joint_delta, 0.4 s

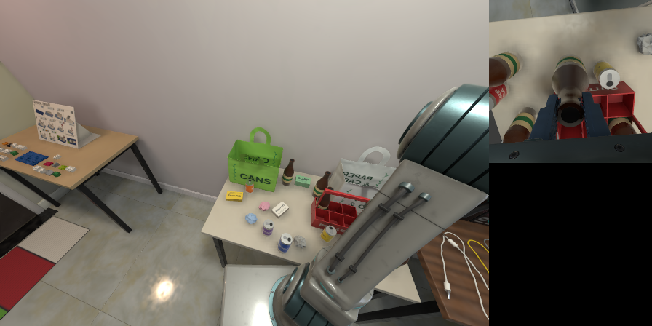R joints 39 14 -16 128 6 39 -43, 282 -299 952, 0 0 -100, 28 96 0, 27. Torso joints 513. Base. Head 1 44. Camera 6 151 1528, 72 1 -69, 2 -100 0

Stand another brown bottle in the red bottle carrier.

R431481524423491581605488 B500500500
